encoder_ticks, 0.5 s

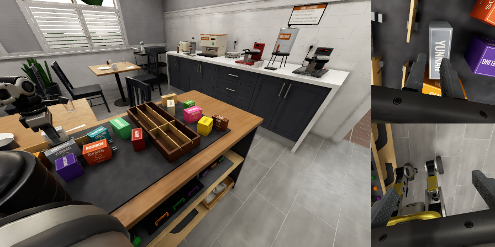R joints 118 55 -88 130 -61 98 -102, 291 -179 266, 0 0 -100, 0 -100 0, 110. L joints 89 117 -91 76 92 -88 -56, 135 700 120, 1 0 -100, -25 -97 0, 22. Torso joints 442. Base. Head 35 35. Camera 111 51 472, 66 47 -58, 58 -82 0
3392,2670,1048,3532,1352,3162,889,110,3055,3384,1012,2913,3089,1050,1411,22,442,0,0,2048,2451,2451

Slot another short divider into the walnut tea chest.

3392,2670,1047,3532,1352,3162,889,110,3052,3393,999,2661,3106,1054,1151,22,442,0,0,2048,2451,2452
